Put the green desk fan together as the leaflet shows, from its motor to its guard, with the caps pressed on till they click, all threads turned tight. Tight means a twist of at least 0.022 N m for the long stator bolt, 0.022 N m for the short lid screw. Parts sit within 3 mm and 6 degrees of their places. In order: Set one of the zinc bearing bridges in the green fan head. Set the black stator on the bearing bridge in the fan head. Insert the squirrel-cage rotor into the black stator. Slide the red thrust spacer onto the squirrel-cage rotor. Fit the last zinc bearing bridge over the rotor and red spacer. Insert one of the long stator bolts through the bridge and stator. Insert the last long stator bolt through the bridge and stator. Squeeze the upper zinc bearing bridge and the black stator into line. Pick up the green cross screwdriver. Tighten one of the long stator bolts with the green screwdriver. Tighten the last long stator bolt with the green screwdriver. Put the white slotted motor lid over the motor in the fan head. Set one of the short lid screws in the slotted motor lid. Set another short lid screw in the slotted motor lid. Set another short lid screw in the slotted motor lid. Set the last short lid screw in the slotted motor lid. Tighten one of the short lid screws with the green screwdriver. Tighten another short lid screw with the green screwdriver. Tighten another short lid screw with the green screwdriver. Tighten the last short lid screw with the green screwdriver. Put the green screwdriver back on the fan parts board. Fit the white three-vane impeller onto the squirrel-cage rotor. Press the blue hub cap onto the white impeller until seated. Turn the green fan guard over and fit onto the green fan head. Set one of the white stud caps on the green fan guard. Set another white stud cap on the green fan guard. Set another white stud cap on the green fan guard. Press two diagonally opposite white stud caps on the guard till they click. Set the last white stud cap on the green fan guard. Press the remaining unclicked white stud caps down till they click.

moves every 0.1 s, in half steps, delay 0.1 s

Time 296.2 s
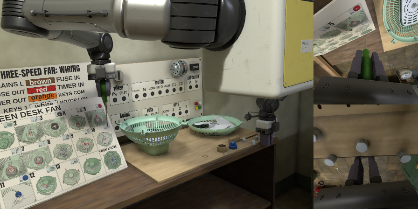C512 R612607523499600500574501567014e665499519 L449537485500600500600500508019e426474409

R500500500500500500497
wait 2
R487476500500498500500
R473452499500496500500
R444440499500492500500
R420440498500488500500
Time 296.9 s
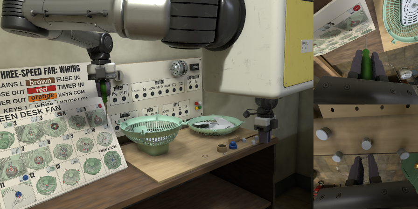C512 R608601523499600500573501568014e666497519 L449537485500600500600500508019e426474409

R400446497500484500500
R393458497501484498500
R390476497501482498500e413516556
R387490497500480500500
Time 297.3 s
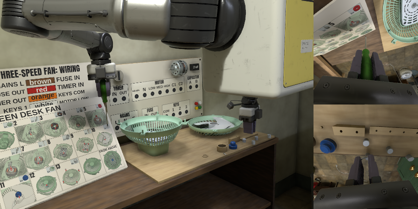C512 R588590522500600500565500576014e653500528 L449537485500600500600500508019e426474409

R387504497500482500500
R388518496500484500500
R393534494
R401546496500496500500
